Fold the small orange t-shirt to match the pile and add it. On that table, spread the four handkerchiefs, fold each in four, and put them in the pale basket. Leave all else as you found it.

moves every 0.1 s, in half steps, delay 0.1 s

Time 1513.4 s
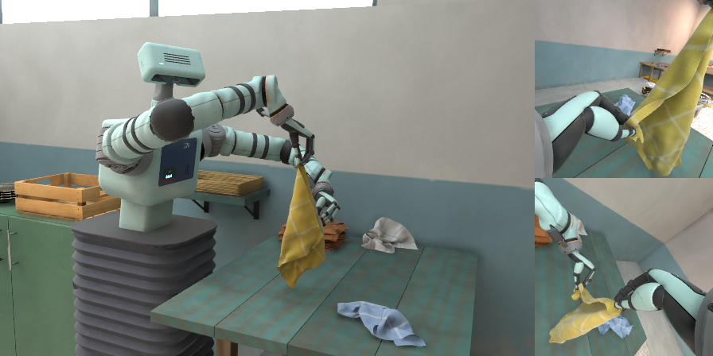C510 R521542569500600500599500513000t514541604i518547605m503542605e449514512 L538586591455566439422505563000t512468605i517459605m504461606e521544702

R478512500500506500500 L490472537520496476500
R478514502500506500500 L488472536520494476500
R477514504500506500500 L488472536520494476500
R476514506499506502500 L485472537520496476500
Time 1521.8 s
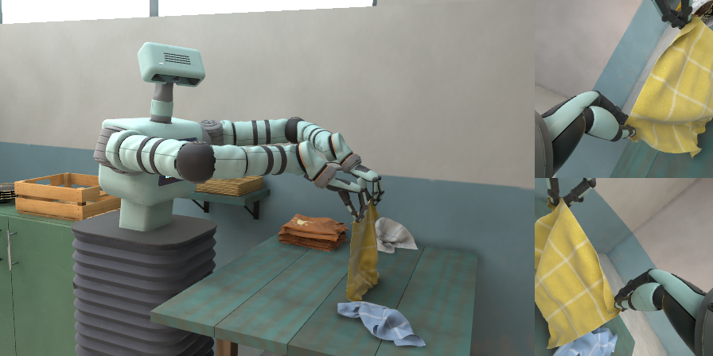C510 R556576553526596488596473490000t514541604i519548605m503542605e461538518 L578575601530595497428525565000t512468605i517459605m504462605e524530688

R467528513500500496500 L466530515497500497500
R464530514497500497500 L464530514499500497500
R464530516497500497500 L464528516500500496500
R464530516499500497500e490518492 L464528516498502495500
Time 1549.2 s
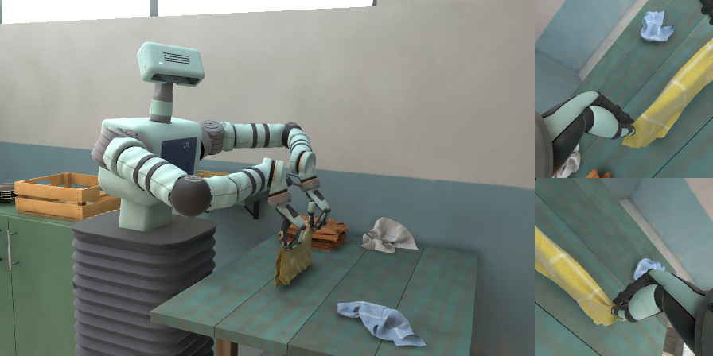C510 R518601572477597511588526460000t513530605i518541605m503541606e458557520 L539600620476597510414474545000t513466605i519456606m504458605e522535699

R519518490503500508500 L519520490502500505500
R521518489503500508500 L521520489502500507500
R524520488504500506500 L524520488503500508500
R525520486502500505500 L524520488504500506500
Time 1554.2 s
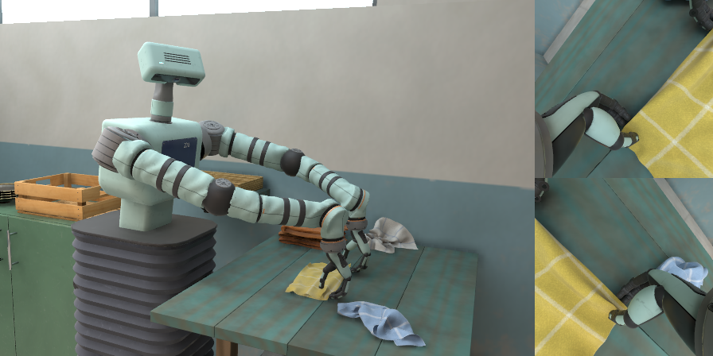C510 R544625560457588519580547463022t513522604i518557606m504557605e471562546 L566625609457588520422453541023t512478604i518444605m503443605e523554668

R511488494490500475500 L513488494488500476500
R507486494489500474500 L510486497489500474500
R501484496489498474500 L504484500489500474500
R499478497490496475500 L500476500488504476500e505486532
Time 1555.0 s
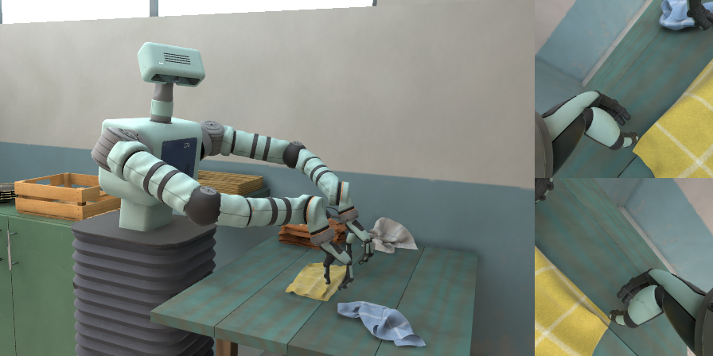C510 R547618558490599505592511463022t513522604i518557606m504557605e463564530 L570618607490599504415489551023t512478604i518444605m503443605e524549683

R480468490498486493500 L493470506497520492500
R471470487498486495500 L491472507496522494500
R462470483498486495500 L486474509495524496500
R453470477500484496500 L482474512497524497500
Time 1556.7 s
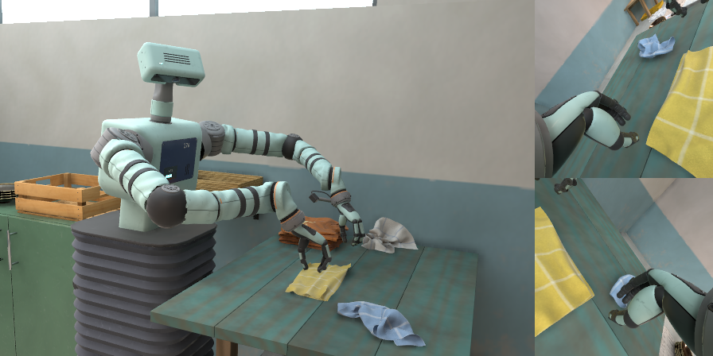C510 R532606550500600500599500483022t513522604i518557606m504557605e447560511 L565607612500600500435501576023t512478604i518444605m503443605e522544696

hold
R491494495500498500500 L491496496500506500500t500506500i500494500m500494500
R485490488500496500500 L485498490500514500500t500511500i500488500m500489500
R479488481500494500500 L477498482500522500500t500511500m500490500
R475486475500492500500 L471498480500526500500
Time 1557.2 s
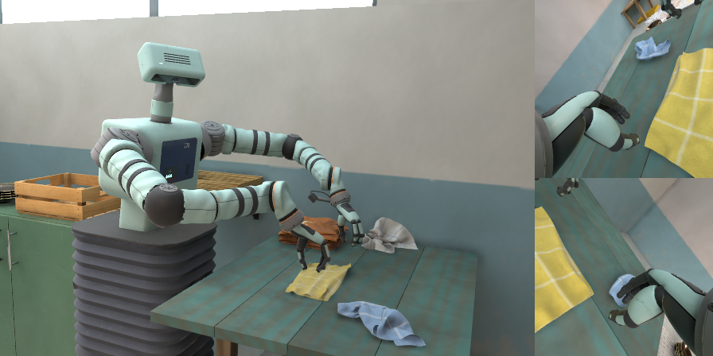C510 R530605548500600500599500485022t513522604i518557606m504557605e444559508 L563607610500600500441500581038t512485605i518435605m503435605e523545695

R473484475500490500500 L469500479500528500500
R475484475500492500500 L470502478500530500500
R476486478500492500500 L472504478500530500500
R476488480500492500500 L475504482500528500500
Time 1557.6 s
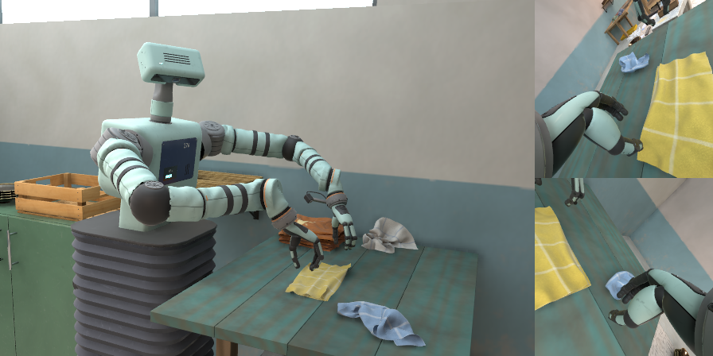C510 R525602543501600500600499492022t513522604i518557606m504557605e438556503 L557608605500600500460500592046t512490604i518432605m503432605e523546693

R478488479499492502500 L474506484500528500500
R479488481501492503500 L472506483500530500500
R481488484500492500500 L475506482500528500500e502512479
R482490486500492500500 L477506482500528500500e502512477
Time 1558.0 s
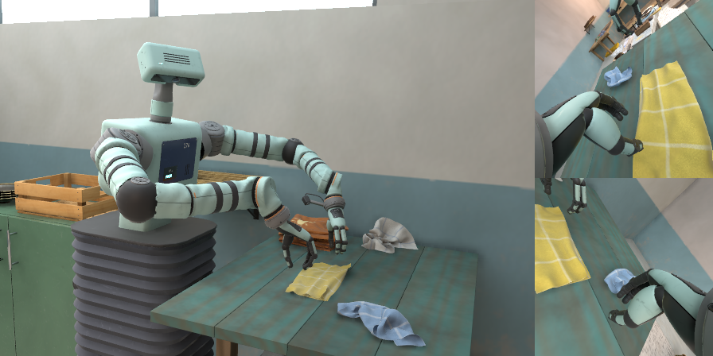C510 R520600538500600500600500498022t513522604i518557606m504557605e432554500 L552610601500600500482500598046t512490604i518432605m503432605e523549690

R482490486500494500500 L479506483500530500500
R484490487500494500500 L479508483499528502500
R485490488500494500500 L480510486500528500500
R485492490500496500500 L480512486498530499500
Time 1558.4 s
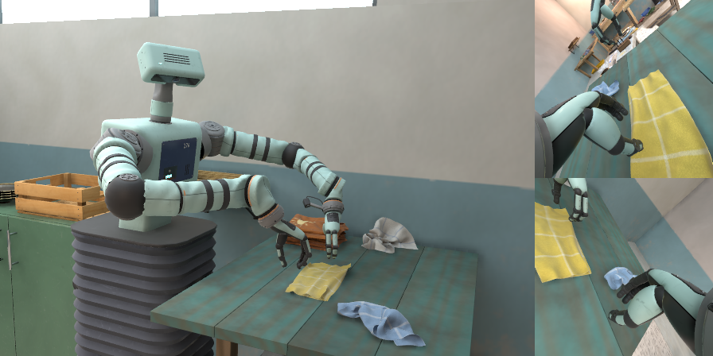C510 R517599535500600500600500503022t513522604i518557606m504557605e428552498 L547612597500600500504500600046t512490604i518432605m503432605e523553685

R484492492500496500500 L480514486498528499500
R486494492500496500500 L482514486500528500500
R486494492500494500500 L482516486500528500500
R488494493 L484516487500528500500
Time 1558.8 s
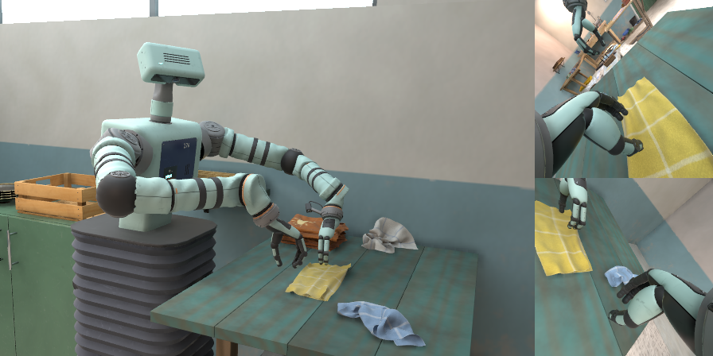C510 R514598533500600500600500507022t513522604i518557606m504557605e424551496 L543616593500600500527500596046t512490604i518432605m503432605e522558680

R491494495500496500500 L487514490500522500500
R494494500 L490510494500516500500
hold
R497496501
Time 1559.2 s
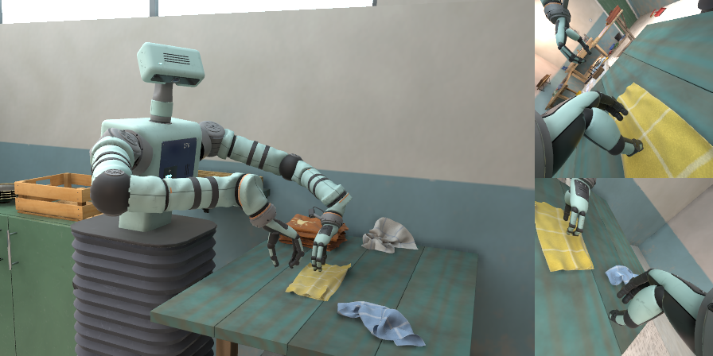C510 R512597531500600500600500509022t513522604i518557606m504557605e423550496 L541619591499600500541501591046t512490604i518432605m503432605e522561675

hold
hold
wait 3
R500496504 L499498504
hold
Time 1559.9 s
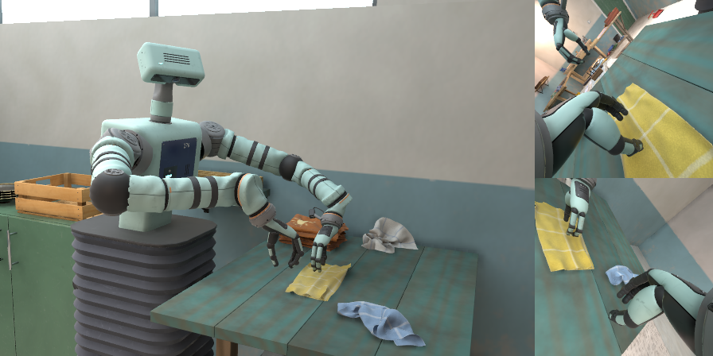C510 R512597532500600500600500509022t513522604i518557606m504557605e423550496 L541619591500600500541501591046t512490604i518432605m503432605e522561676

hold
hold
R497498501 L499508502
L499518502
L499524502
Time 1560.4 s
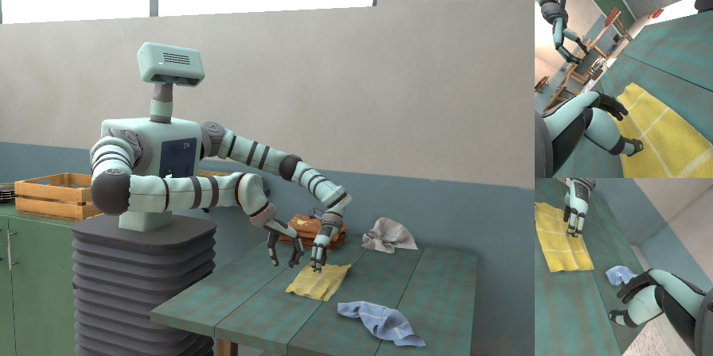C510 R512597532500600500600500509022t513522604i518557606m504557605e423550496 L541621591499600500541501591046t512490604i518432605m503432605e521562675

L497528501
L497524501
L499516502
L499508502501500498500
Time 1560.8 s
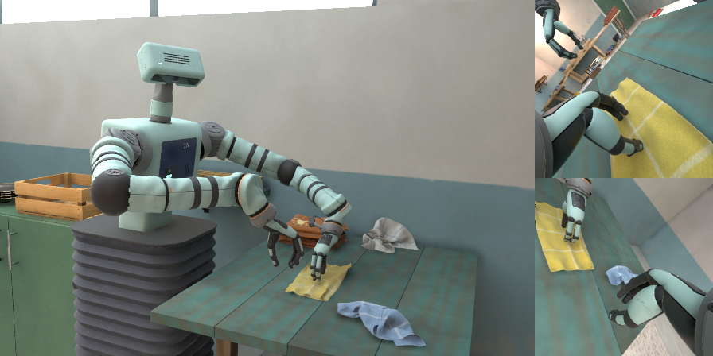C510 R513597532500600500600500509022t513522604i518557606m504557605e423550496 L541627591499600500541501591046t512490604i518432605m503432605e520565674

L497502501
hold
hold
hold
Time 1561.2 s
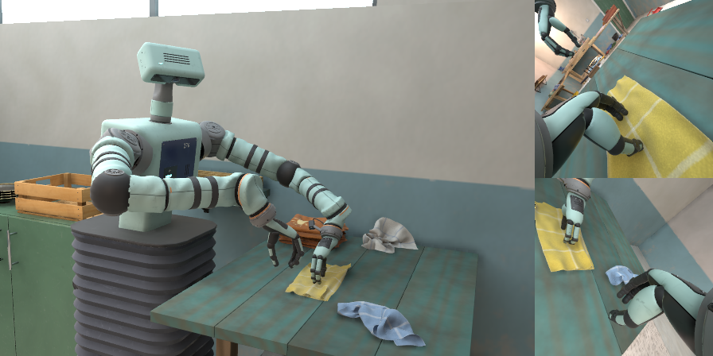C510 R512597532500600500600500509022t513522604i518557606m504557605e423550496 L541628591500600500541500591046t512490604i518432605m503432605e520566673

Lt500494500i500505500m500505500
hold
Li500505500m500505500
Lt500495500i500504500m500505500
Li500504500m500505500
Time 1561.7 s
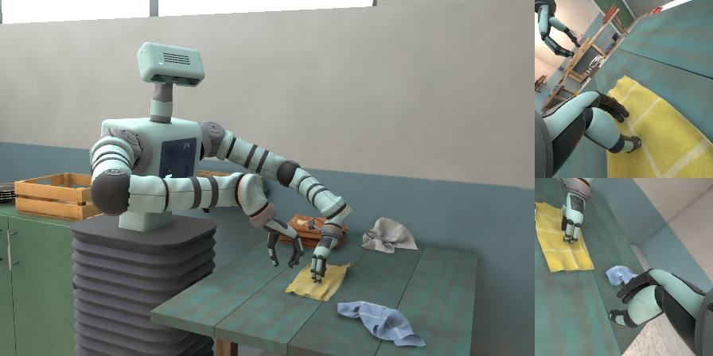C510 R512597532500600500600500509022t513522604i518557606m504557605e423550496 L541628591500600500541500591034t512484605i518438605m503438605e520566673

Lt500496500i500504500m500505500
Lt500496500i500504500m500505500
Lt500495500i500504500m500505500
Lt500495500i500504500m500505500
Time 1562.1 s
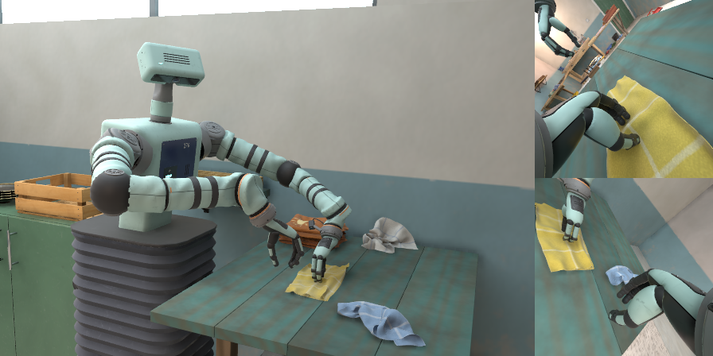C510 R512597532500600500600500509022t513522604i518557606m504557605e423550496 L541628591500600500541500591024t513480605i518443605m503444605e520566673

Lt500495500i500504500m500505500
Lt500495500i500504500m500505500
Lt500495500i500504500m500505500
Lt500495500i500504500m500505500
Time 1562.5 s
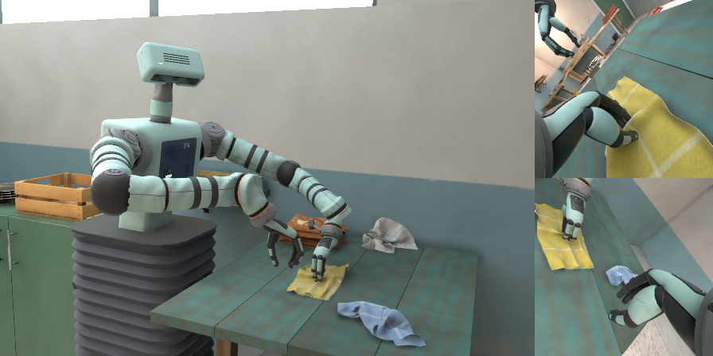C510 R512597532500600500600500509022t513522604i518557606m504557605e423550496 L541628591500600500541500591013t513474605i518447605m503450605e520566673

Lt500494500i500504500m500505500
Lt500494500i500504500m500505500
Lt500494500i500504501m500505500
Lt500493499i500504500m500506499
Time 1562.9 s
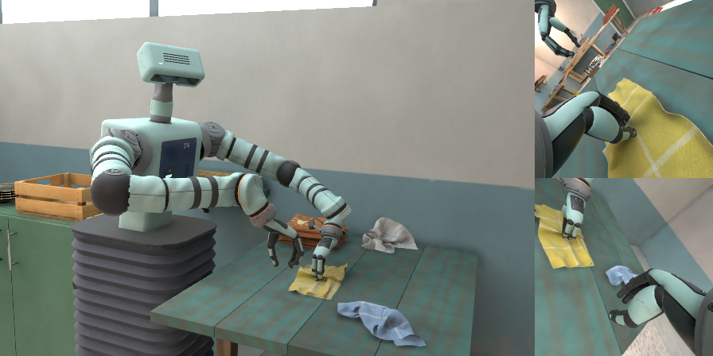C510 R512597532500600500600500509022t513522604i518557606m504557605e423550496 L541628591500600500541500591002t513468605i518452606m503456606e520566673

Lt500493500i500506500m500506500
Lt500493499i500507499m500506499
Lt500497499i500507498m500505499
Lt500491498m500505498
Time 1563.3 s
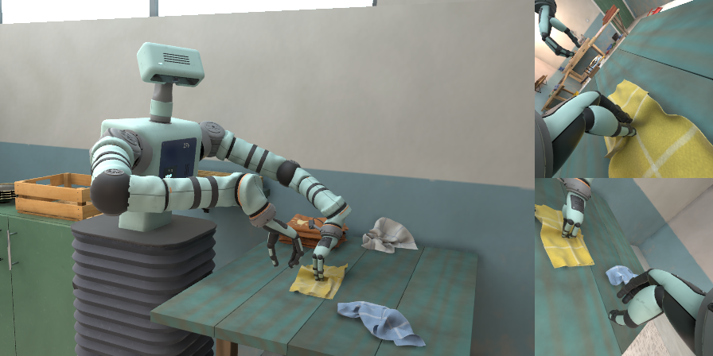C510 R512597532500600500600500509022t513522604i518557606m504557605e423550496 L541628591500600500541500591000t512469606i518456606m503458607e520565673

Lt501485496i499507497m501506497
Lt501482495i499508497m501506497
hold
hold
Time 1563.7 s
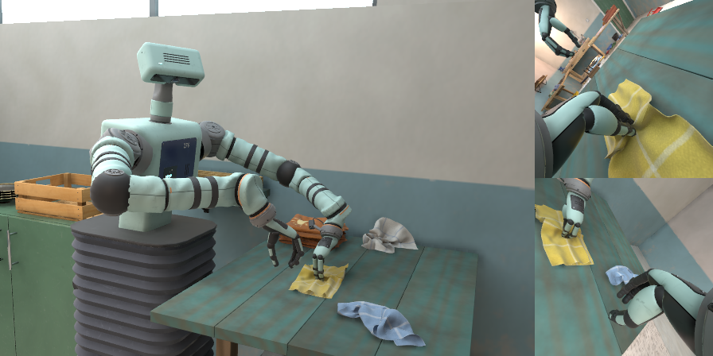C510 R512597532500600500600500509022t513522604i518557606m504557605e423550496 L541628591500600500541500591000t512468606i519457606m503459607e520565673

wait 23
L499494504
L499486504
L499474502
L499466502e507478503
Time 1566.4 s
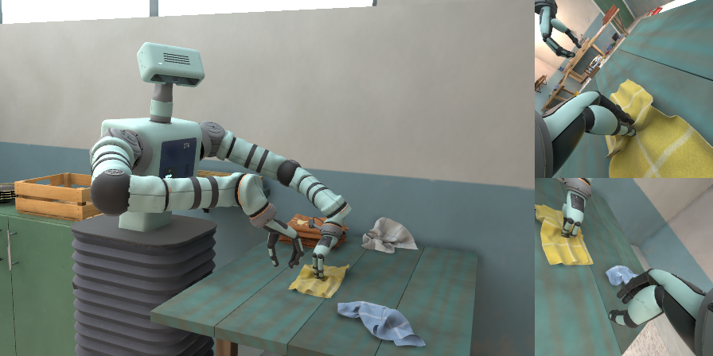C510 R513597532500600500600500509022t513522604i518557606m504557605e423550496 L541626591500600500541500591000t512468606i519457606m503459607e521564674

L499464504
L499464504
L499464504
L499464504
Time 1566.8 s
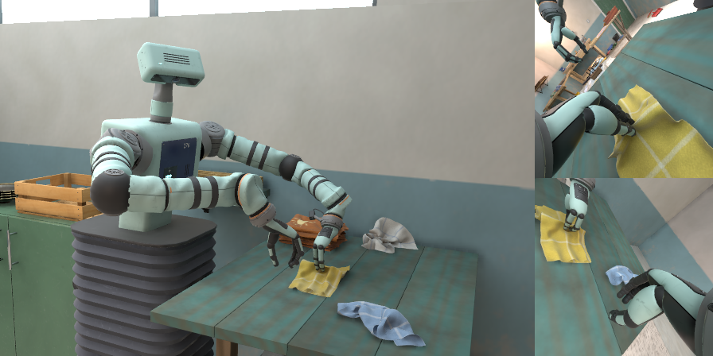C510 R512597532500600500600500509022t513522604i518557606m504557605e423550496 L541619592500600500541500591000t512468606i519457606m503459607e522559676

L499464504
L499464504
L500462504
L500462506
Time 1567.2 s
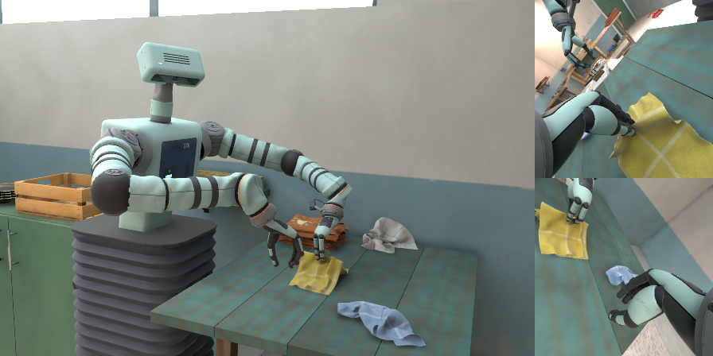C510 R512597532500600500600500509022t513522604i518557606m504557605e423550496 L541611592500600500541500591000t512468606i519457606m503459607e523555678

L500462506
L502462507
L501462509
L501462509
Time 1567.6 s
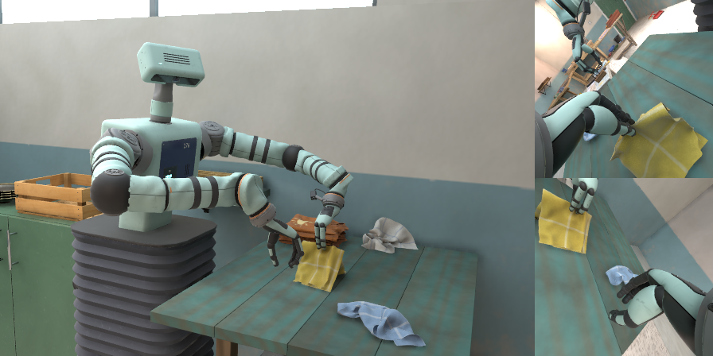C510 R512597532500600500600500509022t513522604i518557606m504557605e423550496 L542603593500600500541500591000t512468606i519457606m503459607e524551680

L503462510
L502462511
L502460511
L503460510e503476503
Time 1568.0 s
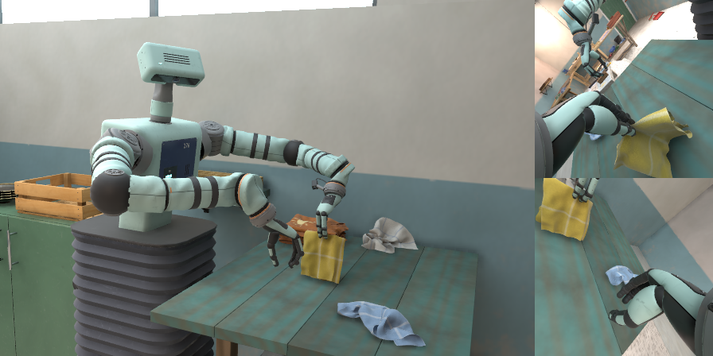C510 R513597532500600500600500509022t513522604i518557606m504557605e423550496 L543595595500600500541500591000t512468606i519457606m503459607e525546682

L503468510e501480503
L501476509e500490500
Le501494498
hold
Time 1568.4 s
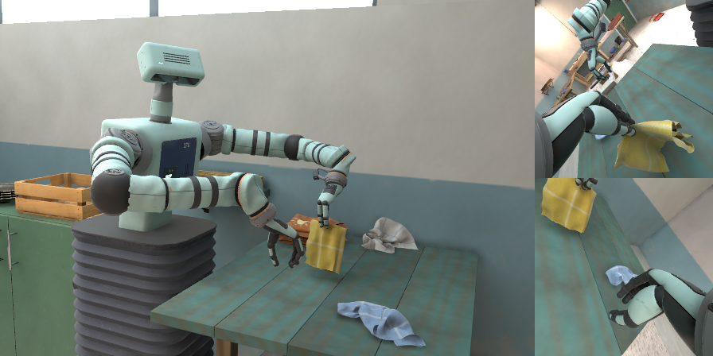C510 R513597532500600500600500509022t513522604i518557606m504557605e423550496 L543589597500600500541500591000t512468606i519457606m503459607e525543683

hold
hold
L497496501
hold
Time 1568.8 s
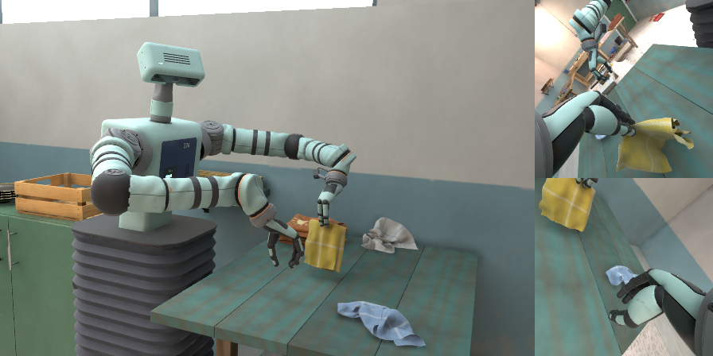C510 R513597532500600500600500509022t513522604i518557606m504557605e423550496 L544589597500600500541500591000t512468606i519457606m503459607e525543683

hold
hold
hold
hold
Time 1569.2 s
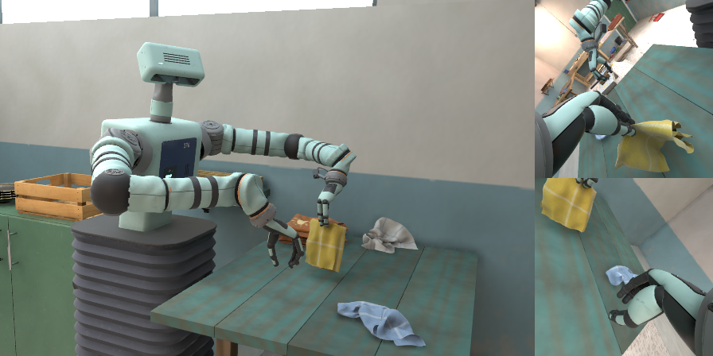C510 R512597532500600500600500509022t513522604i518557606m504557605e423550496 L543589597500600500541500591000t512468606i519457606m503459607e525543683

hold
hold
hold
L501498513503500499500
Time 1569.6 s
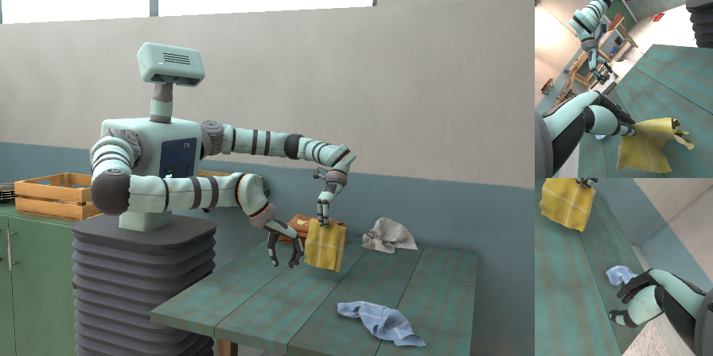C510 R512597532500600500600500509022t513522604i518557606m504557605e423550496 L543589597500600500541500591000t512468606i519457606m503459607e525543683

L504500527505500498500
L507502537510500495500
L507504542513500494500
L504504538513500494500
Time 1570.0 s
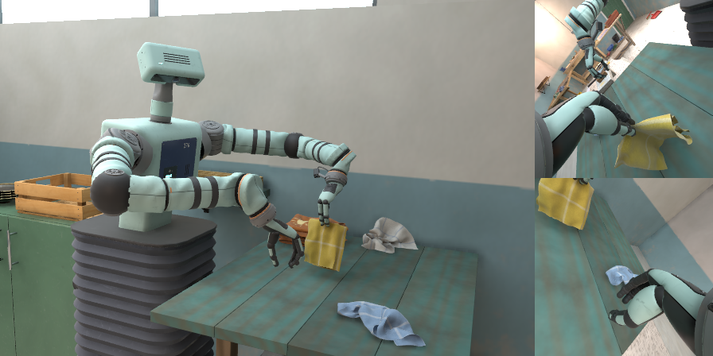C510 R513597532500600500600500509022t513522604i518557606m504557605e423550496 L545590603503600506541494591000t512468606i519457606m503459607e525541687

L503506531513500494500
L503508520514500492500
L501510513516500493500
L497512503513500494500
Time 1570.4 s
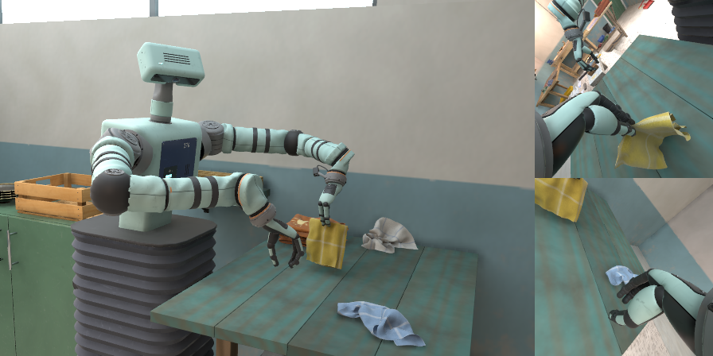C510 R512597532500600500600500509022t513522604i518557606m504557605e423550496 L546592609508598516540482590000t512468606i519457606m503459607e525539688

L494514493511500494500
L491516486513502494500
L489518483512500496500
L490520481508500495500
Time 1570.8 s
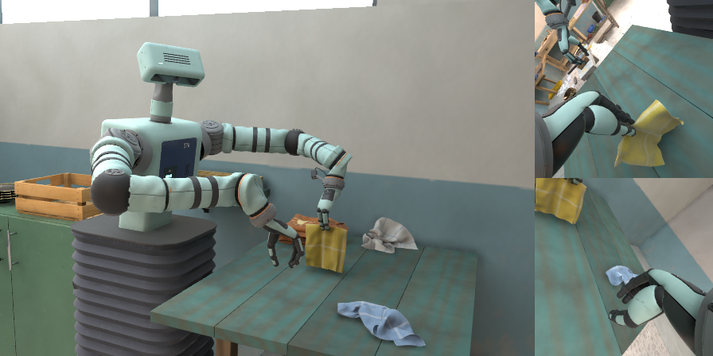C510 R513597532500600500600500509022t513522604i518557606m504557605e423550496 L545597608511596525540472587000t512468606i519457606m503459607e525539682

L488520482508500497500
L488518480508500497500
L487518478506500496500
L485520477506500496500
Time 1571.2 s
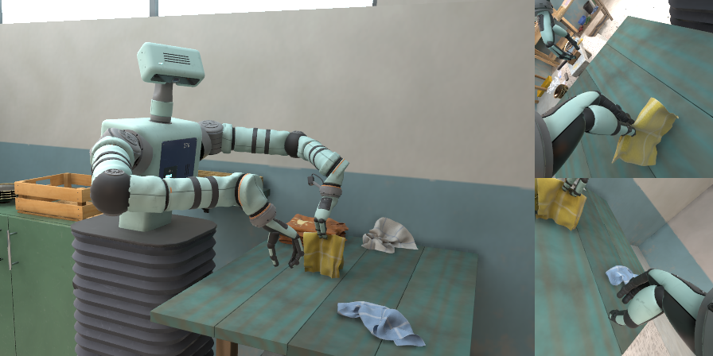C510 R513597532500600500600500509022t513522604i518557606m504557605e423550496 L543602603514594532539465585000t512468606i519457606m503459607e525541675

L485520477508500497500
L488520476508500497500
L488520476506500496500
L487522478506500496500
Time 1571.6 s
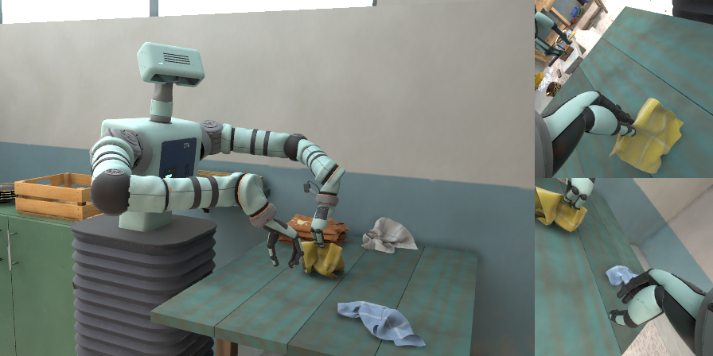C510 R512597532500600500600500509022t513522604i518557606m504557605e423550496 L541607597516591537538460583000t512468606i519457606m503459607e525543667

L487520478506500496500
L486520480503500497500
L486520480503500497500
L488522480503500497500
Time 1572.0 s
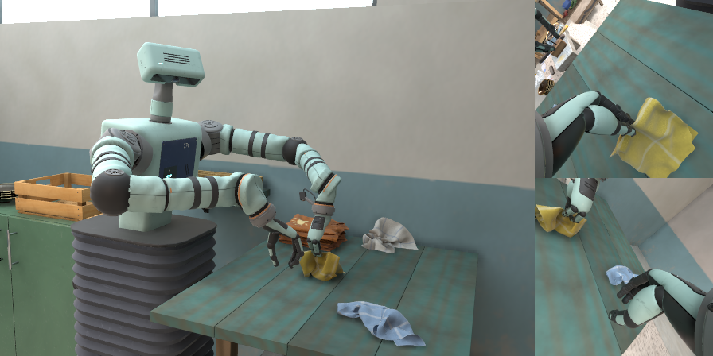C510 R512597531500600500600500509022t513522604i518557606m504557605e423550496 L538612592518589541537455581000t512468606i519457606m503459607e523546660

L488520480503500497500
L488520480
L488520480503500499500
L489520483503500497500
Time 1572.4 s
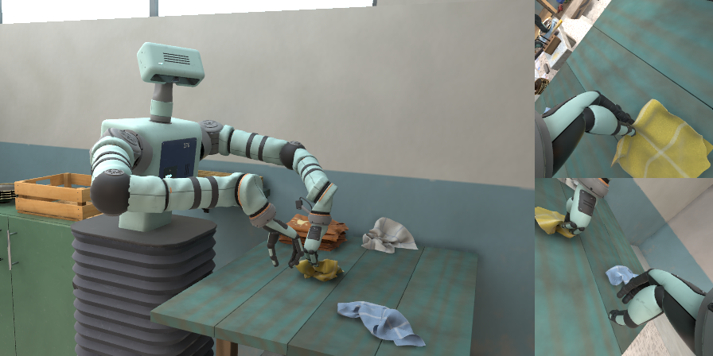C510 R512597531500600500600500509022t513522604i518557606m504557605e423550496 L536617587519588543536453580000t512468606i519457606m503459607e521549653

L489518483503500497500
L491516486
L490514487
L492512488
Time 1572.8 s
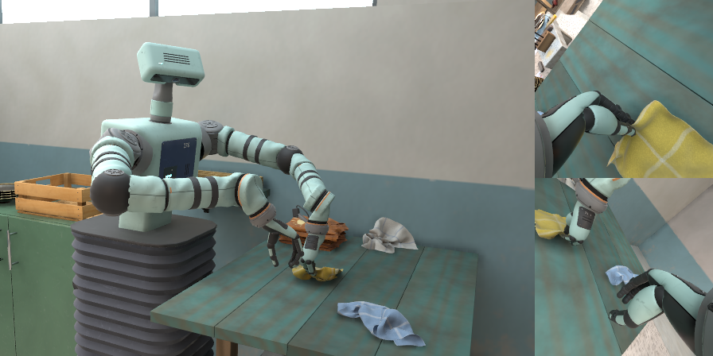C510 R512597531500600500600500509022t513522604i518557606m504557605e423550496 L534622583520587546536450579000t512468606i519457606m503459607e519552648

L494510489
L495508492
L495504496
hold
